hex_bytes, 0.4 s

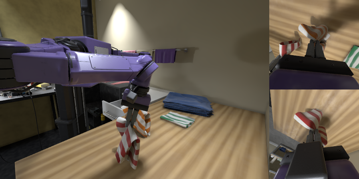R -17 242 410, -23 97 1, 97 23 -7, 8. L 3 240 622, -17 97 -17, 70 24 67, 8. Base. Camera 1230, 0 26 97, 100 -1 0

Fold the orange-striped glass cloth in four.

800800800800800800F249497C48917FA7E47BAF08800800800
